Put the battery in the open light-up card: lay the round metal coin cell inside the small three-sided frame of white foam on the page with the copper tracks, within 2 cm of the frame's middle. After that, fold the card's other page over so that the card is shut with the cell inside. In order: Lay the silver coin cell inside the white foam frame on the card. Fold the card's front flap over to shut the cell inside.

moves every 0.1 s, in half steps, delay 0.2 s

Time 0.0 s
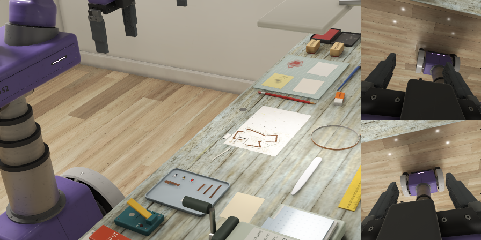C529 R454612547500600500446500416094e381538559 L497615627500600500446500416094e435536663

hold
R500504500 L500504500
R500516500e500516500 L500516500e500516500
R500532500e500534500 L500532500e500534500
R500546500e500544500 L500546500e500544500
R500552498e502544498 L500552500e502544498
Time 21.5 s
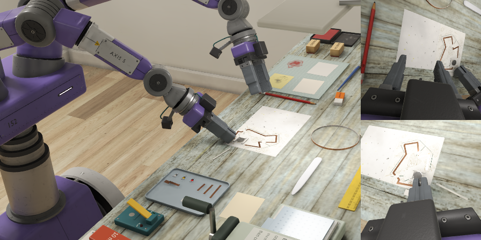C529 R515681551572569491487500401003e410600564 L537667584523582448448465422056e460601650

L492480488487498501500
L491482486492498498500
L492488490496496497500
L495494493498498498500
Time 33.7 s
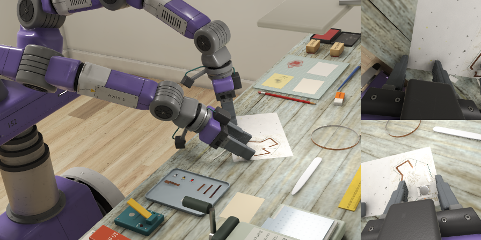C529 R524680536578562503501503400056e407624550 L515683577514599497505496400050e450602621

R502506502
R503504505500502500500
R502504509 L504504503
R503504515 L504504509
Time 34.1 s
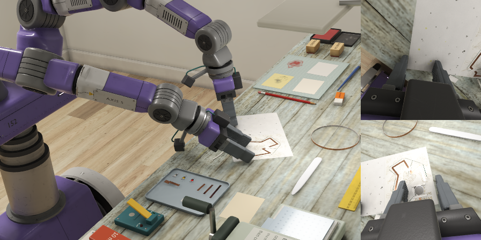C529 R524680535579562503501503400056e407626549 L516683577513599497504496400050e450603621

R506504522 L503504515
R507504526 L503504523
R507504526 L501504525
R507504526 L501504527
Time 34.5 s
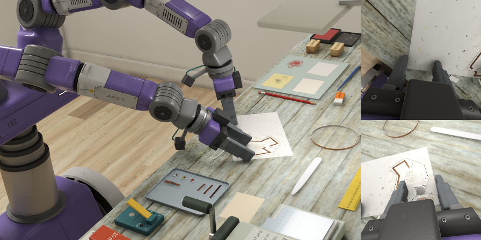C529 R525680537579562502500503400057e408624550 L516683578514599497504496400050e450602622

R508504528 L502504529
R506504528 L503504527
R505504524 L501504525
R506504520 L500504520
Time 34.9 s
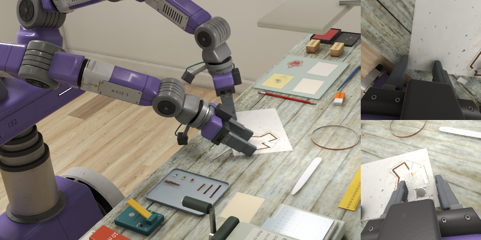C529 R526680542579562502500503400056e409623553 L516683583514599497504496400050e451597625

R505504515 L501504513
hold
hold
hold
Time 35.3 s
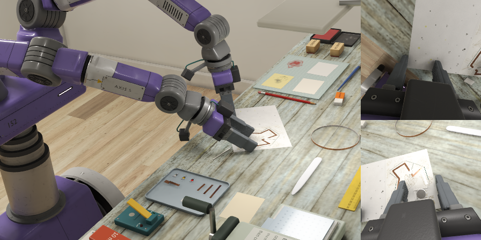C529 R527680546579562502500503400056e410622555 L516683587514599497504496400050e451595628

R499504504 L501504504
R498504510500498500500 L502504509500498500500
R497504516 L501504515
R498504520 L500502518498500500500
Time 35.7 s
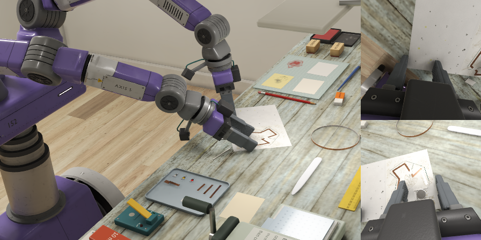C529 R527680547579562502501503400056e410622555 L516683588514599497504496400050e451595628

R499504524502498500500 L499502522494500499500
R499504526 L499500524494500499500
R497504526 L499500524
R497504524502498502500 L500500520498500500500
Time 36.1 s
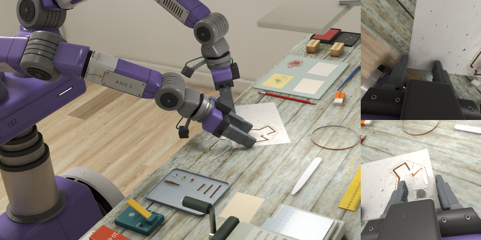C529 R527680551579561503502503400056e410619555 L516683593514599495504494400050e451592631

R496504520 L500500518
R496500518 L499498516498500502484
R498476510 L497490514487502505500
R498448498500500500538 L498484512476504509500
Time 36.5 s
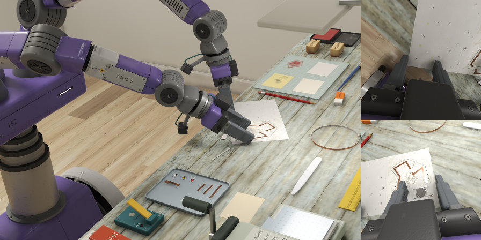C529 R526680556579562504503503400056e411616557 L515683597514599493504493400050e451589635

R483434482500502500500 L498486512469506510500
R459442469501506504500 L496492511467506510500
R438458454502512509500 L496494511469504510500
R422472445502514509500 L496496509469504510500
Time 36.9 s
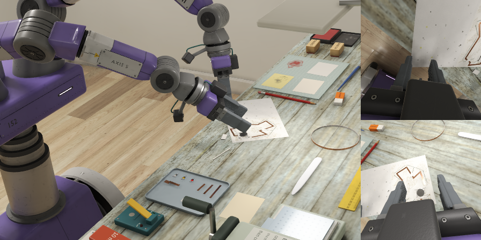C529 R523670554578562503502503400070e409607556 L515680600508596475502475403034e454587646

R412480441502516509500 L496496509467506510500
R411482438502516511500 L496496511467506510500
R412482441502516511500 L496496511469506510500
R411482438502516511500 L496496511469504510500
